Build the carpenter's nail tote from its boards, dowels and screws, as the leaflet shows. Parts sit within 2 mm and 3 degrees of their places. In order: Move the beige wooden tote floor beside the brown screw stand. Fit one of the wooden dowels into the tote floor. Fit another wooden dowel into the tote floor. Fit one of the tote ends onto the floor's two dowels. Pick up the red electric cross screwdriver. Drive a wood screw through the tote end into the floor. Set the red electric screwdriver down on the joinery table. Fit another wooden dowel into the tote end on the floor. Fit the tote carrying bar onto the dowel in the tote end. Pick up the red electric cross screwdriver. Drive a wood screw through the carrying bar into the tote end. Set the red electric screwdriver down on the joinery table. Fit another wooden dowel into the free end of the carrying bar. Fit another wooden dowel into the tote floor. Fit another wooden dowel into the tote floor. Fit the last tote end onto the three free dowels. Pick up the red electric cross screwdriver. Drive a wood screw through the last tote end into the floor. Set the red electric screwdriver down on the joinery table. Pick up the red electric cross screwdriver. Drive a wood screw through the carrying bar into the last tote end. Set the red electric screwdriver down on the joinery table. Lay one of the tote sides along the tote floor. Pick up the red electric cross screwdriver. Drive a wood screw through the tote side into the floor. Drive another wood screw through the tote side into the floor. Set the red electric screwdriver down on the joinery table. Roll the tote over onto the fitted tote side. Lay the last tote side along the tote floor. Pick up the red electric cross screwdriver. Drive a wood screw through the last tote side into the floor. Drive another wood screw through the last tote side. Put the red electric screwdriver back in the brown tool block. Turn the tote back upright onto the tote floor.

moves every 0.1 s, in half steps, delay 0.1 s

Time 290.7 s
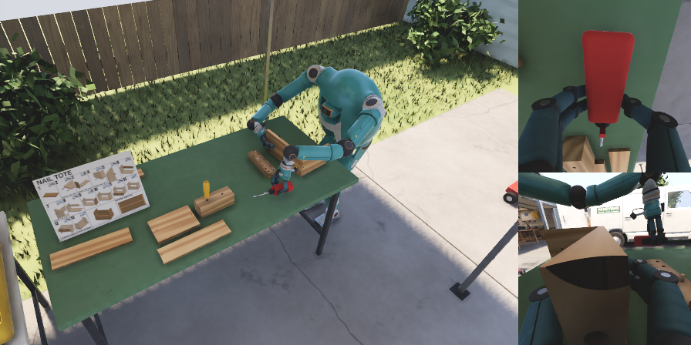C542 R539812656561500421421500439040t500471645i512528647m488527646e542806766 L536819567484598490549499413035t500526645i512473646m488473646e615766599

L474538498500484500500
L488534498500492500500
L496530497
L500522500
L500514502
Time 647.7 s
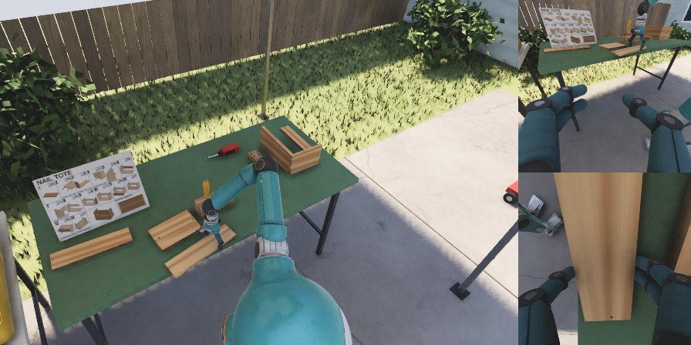C542 R460830493500600500432500573082t500448645i512548646m488548646e516722503 L408811323494527596600504505050t500534646i512467646m488467646e481786241

Rt500521500i500486500m500485500
Rt500525498i500480498m500479498
Rt500524498i500473497m500473497
Rt500528496i500473496m500472496
hold
Rt500530495m500474496
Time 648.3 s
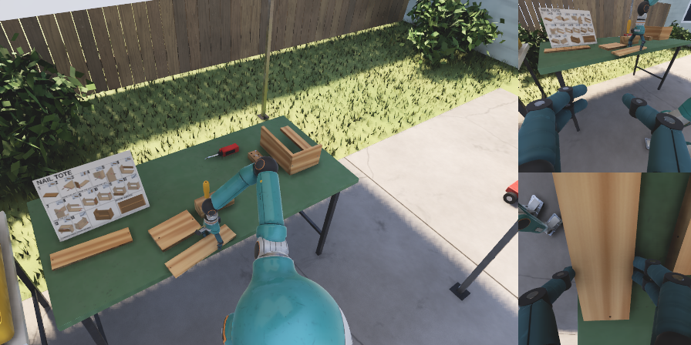C542 R460830493500600500432500573079t500449646i512545646m488545647e516721503 L408811323494527596600504505050t500534646i512467646m488467646e481786241

R502500498
R502484498
R500466500
R500450502
R505448507
R525460522498502500500
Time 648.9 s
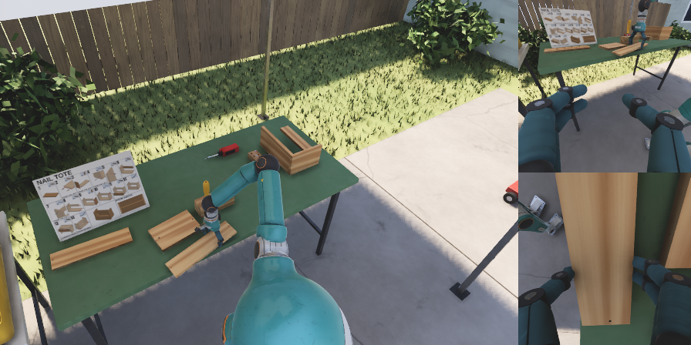C542 R461822494501600500432501573079t500449645i512545646m488545646e518714499 L408811323494527596600504505050t500534646i512467646m488467646e481786241

R546478542498504500500
R565492560500506500500
R576500568500506500500
R581504571500506500500
R583504573500506500500
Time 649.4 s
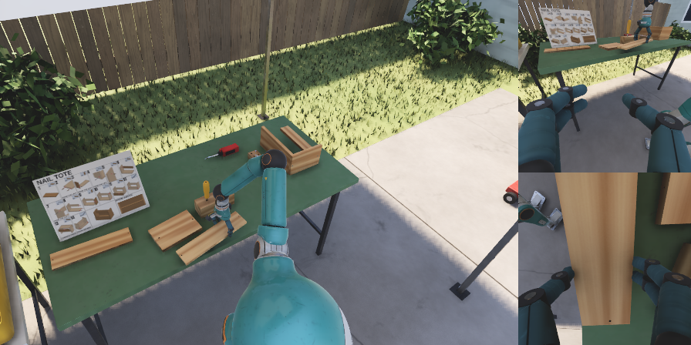C542 R476819507501600499435501576079t500449645i512545646m488545646e524704493 L408811323494527596600504505050t500534646i512467646m488467646e481786241

R583504573500506500500
R583504571500506500500
R583504571500506500500
R581504573500506500500
R581506571500504498500
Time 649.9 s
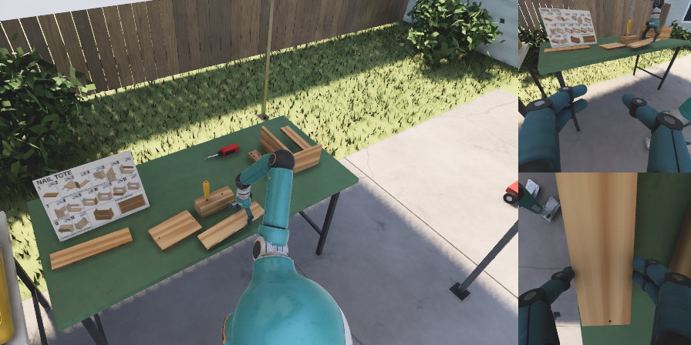C542 R498820527500600499440501580079t500449645i512545646m488545646e531705493 L408811323494527596600504505050t500534646i512467646m488467646e481786241

R581506571500504498500
R582504569500506500500
R576504566502506500500
R558512551
R537522533500502500500e509532516
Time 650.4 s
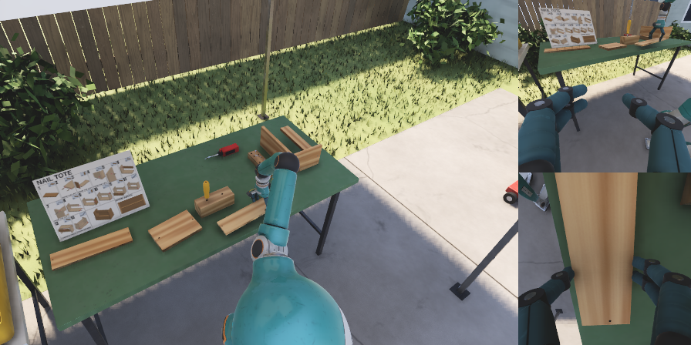C542 R519822546501600499444501583079t500449645i512545646m488545646e535711496 L409811323494527596600504505050t500534646i512467646m488467646e481786241

R518530515
R505530505
R500524500
R498516498
R500508498
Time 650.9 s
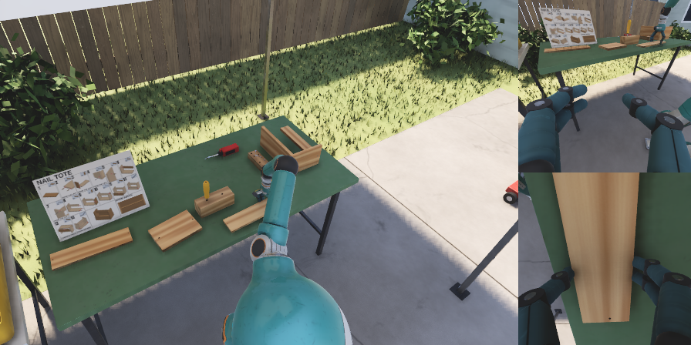C542 R522829549501600499444501583079t500449645i512545646m488545646e534717499 L408811323494527596600504505050t500534646i512467646m488467646e481786241

hold
R500500500
hold
R500500500t500523498i500482498m500482498
Rt500508500i500494500m500494500
Rt500499500i500501500m500501500
Rt500498500i500502500m500502500
Rt500497500i500503500m500503500
Rt500497500i500504500m500504500
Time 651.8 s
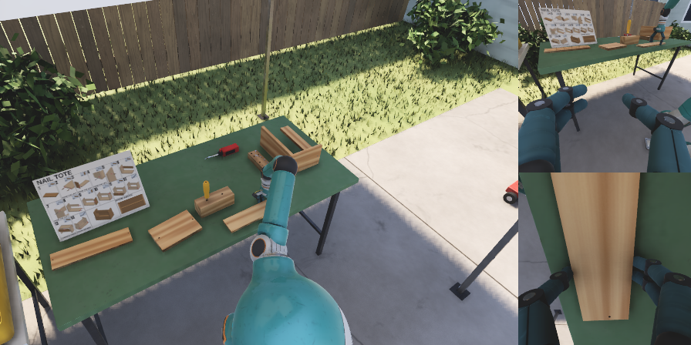C542 R522830549501600499444501583084t500446645i512547646m488547647e534717500 L408811323494527596600504505050t500534646i512467646m488467646e481786241

Rt500490500i500513500m500513500
Ri500514500m500514500
Rt500494500
hold
hold
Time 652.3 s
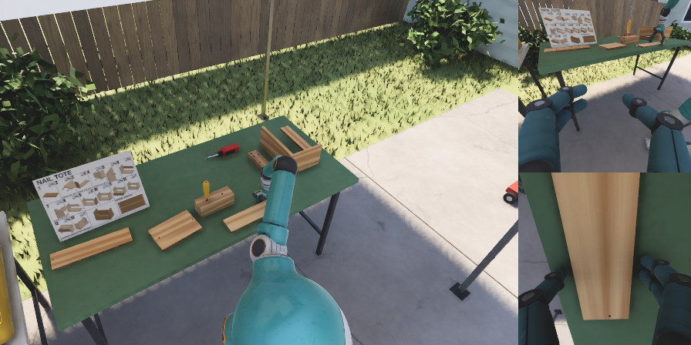C542 R522830549501600499444501583107t500437645i512561647m488561647e534717500 L408811323494527596600504505050t500534646i512467646m488467646e481786241

hold
hold
hold
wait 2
R500480500t500493500i500508500m500508500
R500458500t500491500i500509500m500509500
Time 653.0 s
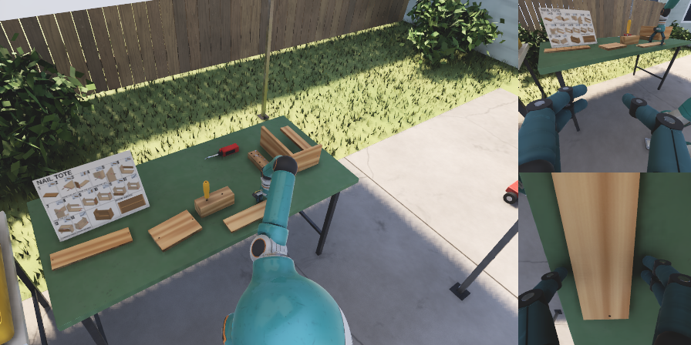C542 R522830549501600499444501583109t500436645i512562647m488562647e534716499 L408811323494527596600504505050t500534646i512467646m488467646e481786241

R498440502t500493500
R489432504
R470428509
R451430516
R435430523498498498500
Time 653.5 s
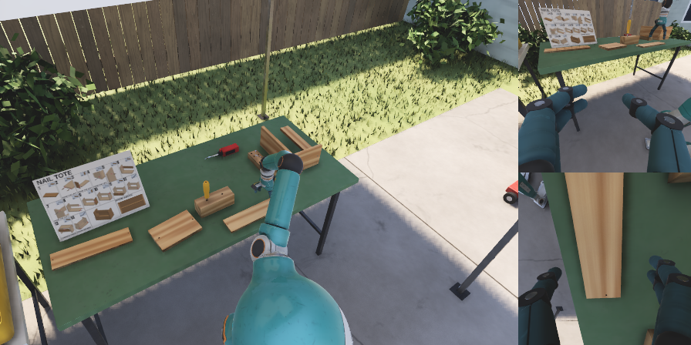C542 R518812550501600499444501583126t500428645i512571646m488571647e537709494 L409811323494527596600504505050t500534646i512467646m488467646e481786241

R424432528
R418434529498498500500
R416434526498496500500
R411440519
R407448510498498500500
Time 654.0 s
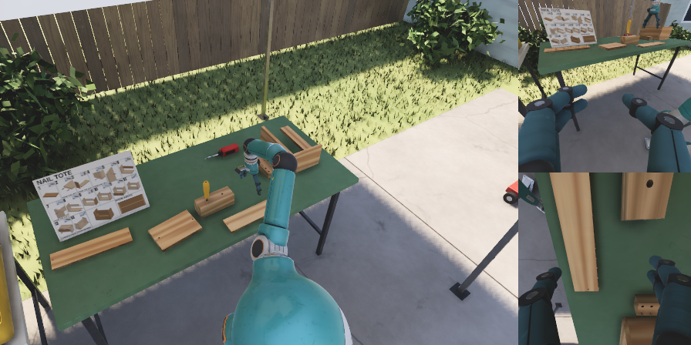C542 R497794557502600498442503581126t500428645i512571646m488571647e530711497 L408811323494527596600504505050t500534646i512467646m488467646e481786241

R401460499498498500500
R396470490498496500500
R396484480498496498500
R396496470
R397506460498498500500
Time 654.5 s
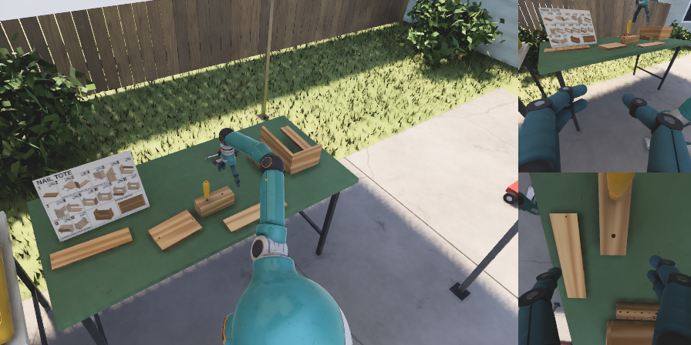C542 R470785555504600496440505580126t500428645i512571646m488571647e518722503 L408811323494527596600504505050t500534646i512467646m488467646e481786241

R400514455498496500500
R405524449
R412532444500498500500
R419540440498498500500
R424546436498496500500
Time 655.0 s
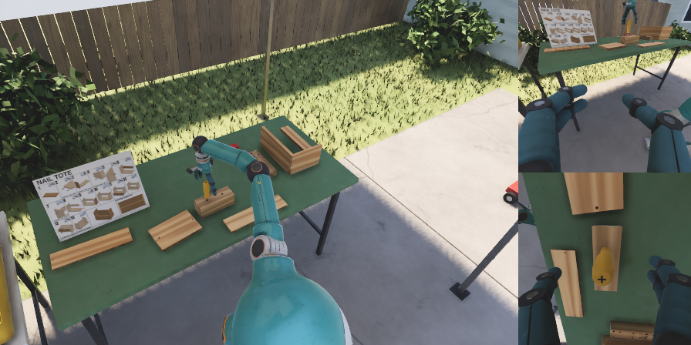C542 R445791541505600495438507578126t500428645i512571646m488571647e505734505 L408811323494527596600504505050t500534646i512467646m488467646e481786241

R428552435
R432554434
R432554434498498500500e453534492
R432552434
R432550436
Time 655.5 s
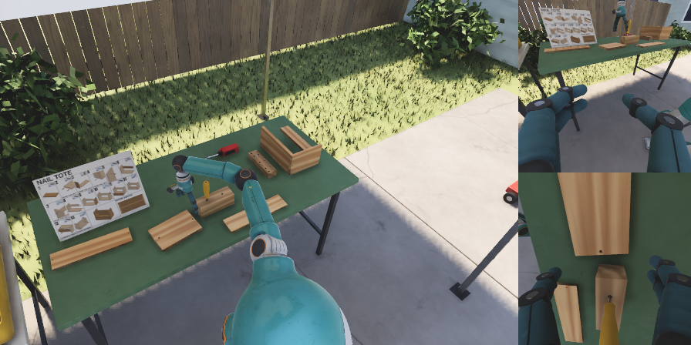C542 R426805523506600494437508577126t500428645i512571646m488571647e492744504 L409811323494527596600504505050t500534646i512467646m488467646e481786241

R437548441500498500500
R451538453
R469526466
R485514483
hold
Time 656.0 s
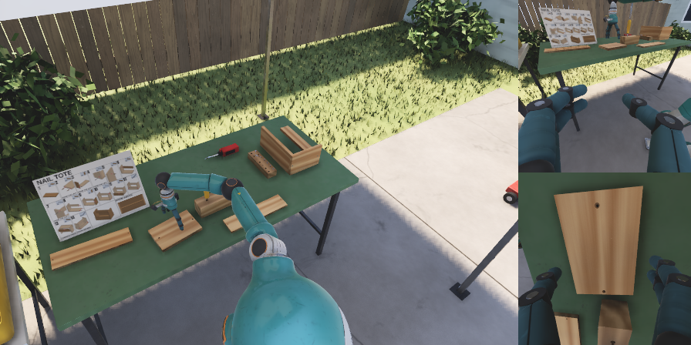C542 R413814510506600494436508576126t500428645i512571646m488571647e483751500 L408811323494527596600504505050t500534646i512467646m488467646e481786241

hold
hold
hold
R500518500
R500540500
R502550500
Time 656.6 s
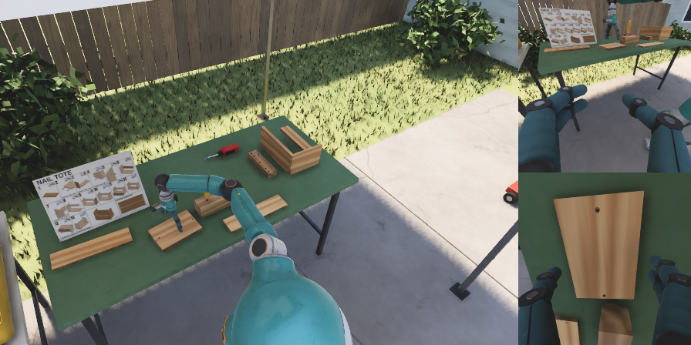C542 R412817509506600494436508576126t500428645i512571646m488571647e482753500 L408811323494527596600504505050t500534646i512467646m488467646e481786241

R502548502
R500538500
R500528500
R500522500
R500520500
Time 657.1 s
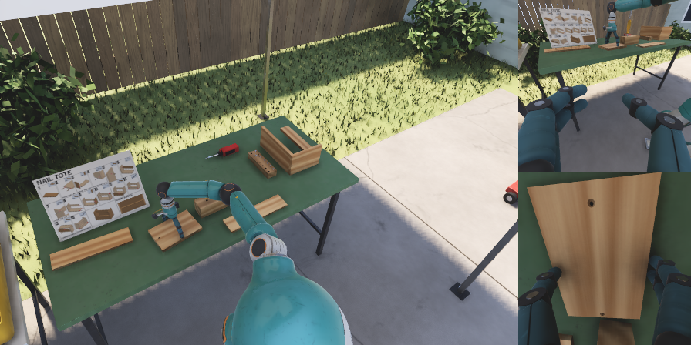C542 R412827510506600494436508576126t500427645i512571646m488571647e482757499 L408811323494527596600504505050t500534646i512467646m488467646e481786241

R502518498500498500500
Rt500503502
Rt500504502
hold
Rt500507501i500495500m500496500
Rt500502501i500487500m500488500
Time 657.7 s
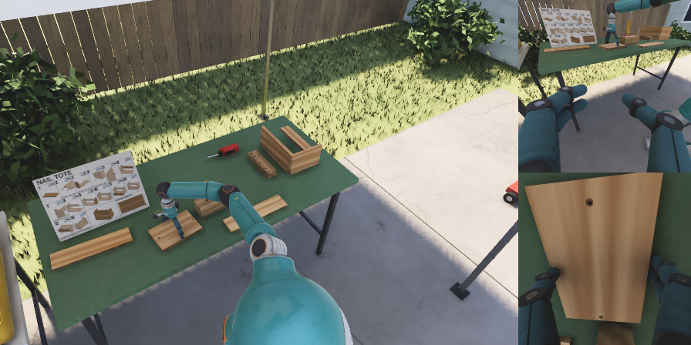C542 R413828510506599492436510576126t500426645i512571646m488571646e481758499 L409811323494527596600504505050t500534646i512467646m488467646e481786241

R500516500m500487500
Ri500487500m500487500
Rt500508503i500498501m500499501
Rt500514504i500496502m500498502
Rt500520505i500491503m500492503
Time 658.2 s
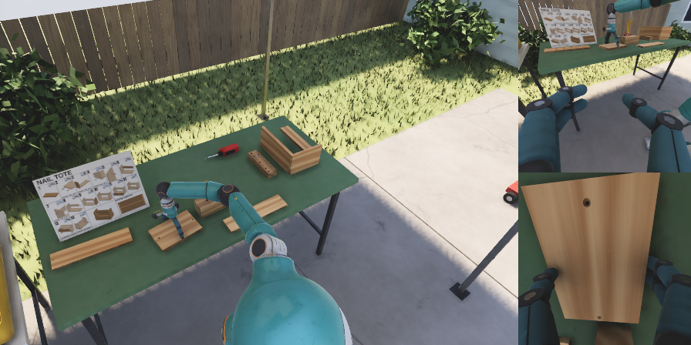C542 R412828510506599492436510576122t500425644i512564646m488564646e481758498 L409811323494527596600504505050t500534646i512467646m488467646e481786241

R502516498t500519505i500488503m500489503
Rt500520504i500487502m500487502
Ri500487502
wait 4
R505508497515500509500
R507498493525500519500
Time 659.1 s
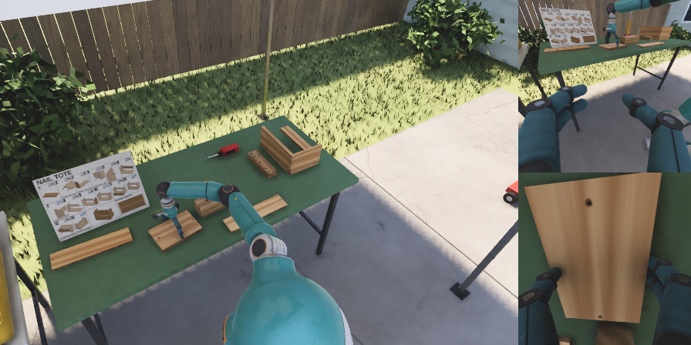C542 R412828510506600492436510576118t500428644i512563646m488563647e482757499 L409811323494527596600504505050t500534646i512467646m488467646e481786241

R510492491530500523500
R510490490530500523500
R510492490530498523500
R510492488530498525500
R512492488530500525500
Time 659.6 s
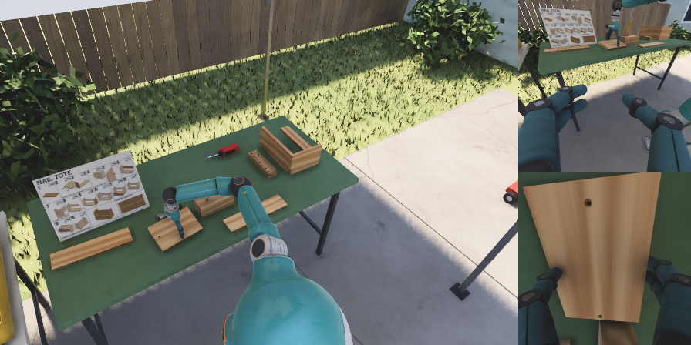C542 R414822508488598515436481575117t500429645i512563647m488563647e495747505 L409811323494527596600504505050t500534646i512467646m488467646e481786241

R512494488530500523500
R513494486530498523500
R513494486530498523500
R513496484530500523500
R515498484530500523500
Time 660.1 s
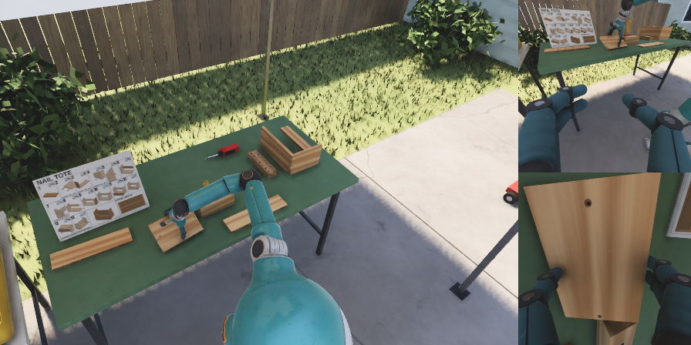C542 R417817504469588537443452567115t500430645i512562647m488562647e502741506 L409811323494527596600504505050t500534646i512467646m488467646e481786241

R515498484530498523500
R515500482529498523500
R515502482529498523500
R515502482530500523500e491520503
R515504482530500523500e488532500
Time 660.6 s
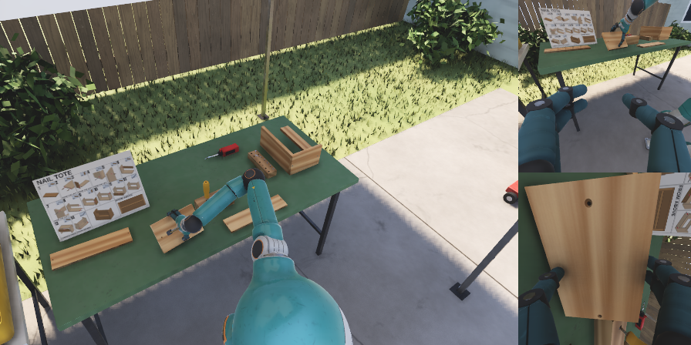C542 R421813500453569555456427552113t500432645i512563647m488563647e504742506 L409811323494527596600504505050t500534646i512467646m488467646e481786241

R513506482529498523500
R513506482529498521500
R513508484525500520500
R508508491516500513500
hold
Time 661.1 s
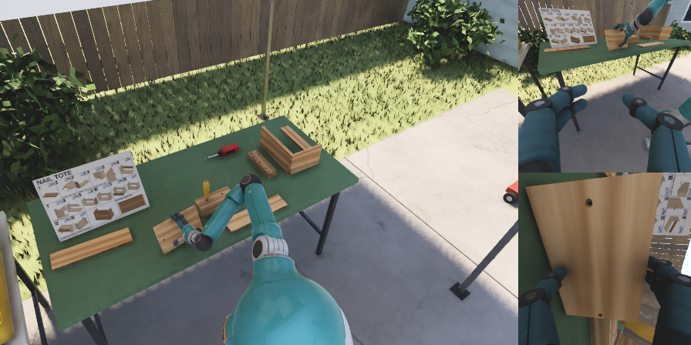C542 R425812495442546568471411535110t500436646i512563646m488563647e501751506 L409811323494527596600504505050t500534646i512467646m488467646e481786241

hold
hold
R503510496511500508500
R508510491518500513500
R510512488522500516500
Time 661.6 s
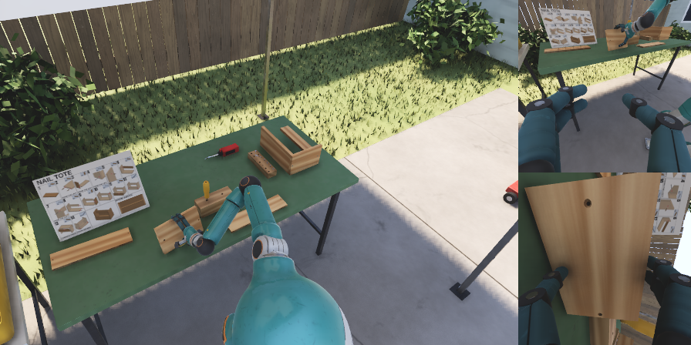C542 R425812494440539570474408530108t500438647i512563646m488563647e500755506 L409811323494527596600504505050t500534646i512467646m488467646e481786241

R510512488522500516500
R510512488520500516500
R510512488518500515500
R505510493513500508500
hold
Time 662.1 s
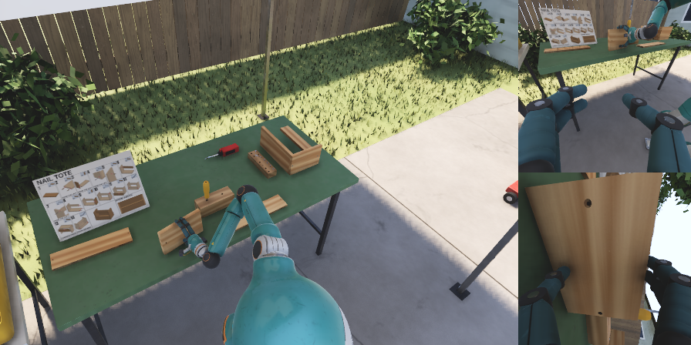C542 R428812491436519575488402515105t500441648i512563646m488563647e498766504 L409811323494527596600504505050t500534646i512467646m488467646e481786241

R498508502
Rt500505501
Rm500490502
R498506502t500501501i500492502m500493502
R498504502t500494499i500500501m500500501
R498502502t500490498i500504500m500504500
R498498502t500489497i500505500m500505499
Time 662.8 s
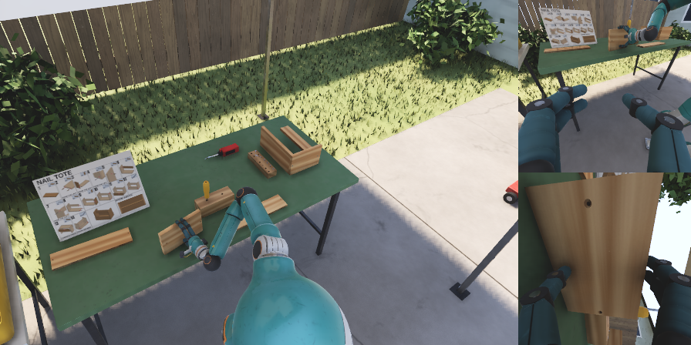C542 R428812491436518575488402514110t500437647i512565647m488565647e498766504 L408811323494527596600504505050t500534646i512467646m488467646e481786241

R500494502i500504500m500504499
R500494500t500497499i500502500
Rm500501500
Ri500499500
Rt500501500
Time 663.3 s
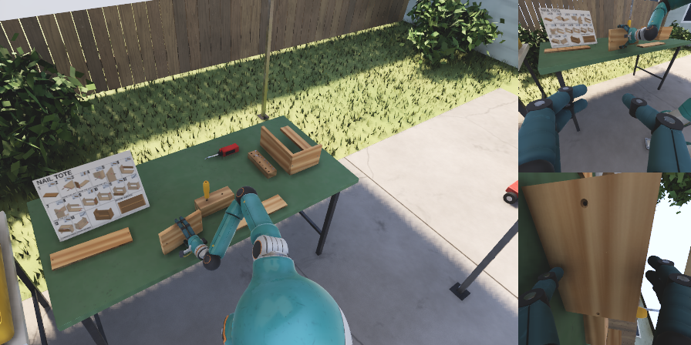C542 R428811491436518575488402513121t500431645i512568647m488568646e498765504 L408811323494527596600504505050t500534646i512467646m488467646e481786241

hold
hold
hold
hold
R500488502494500497500t500506500i500493500m500493500
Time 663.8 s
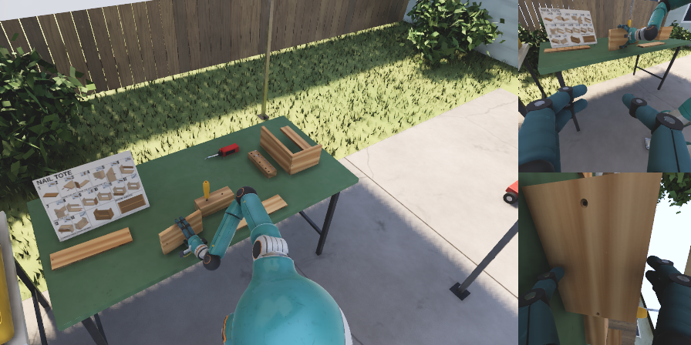C542 R428811491436518575488402513119t500432645i512567647m488568647e498765504 L408811323494527596600504505050t500534646i512467646m488467646e481786241

R500476502490500490500t500512500i500488500m500488500
R499472504483500483500i500489500m500488500
R497474504475498480500t500508500i500489500m500488500
R497476504471498477500t500505500i500488500m500488500
R497476504472498475500t500504500i500488500m500488500
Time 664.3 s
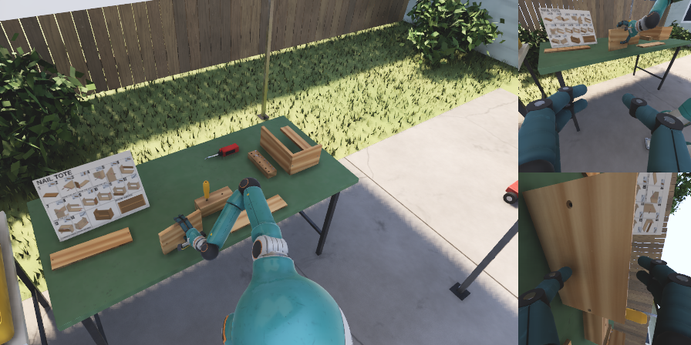C542 R428805492440540569473409530089t500445646i512551647m488551647e502750507 L408811323494527596600504505050t500534646i512467646m488467646e481786241

R497476504472500475500t500506500i500488500m500488500
R497476504471500477500t500507500i500488500m500488500
R497478506471498477500t500509500i500489500m500489500
R497478506472498475500t500509500i500495500m500495500
R497480504472500475500t500509500i500496500m500496500
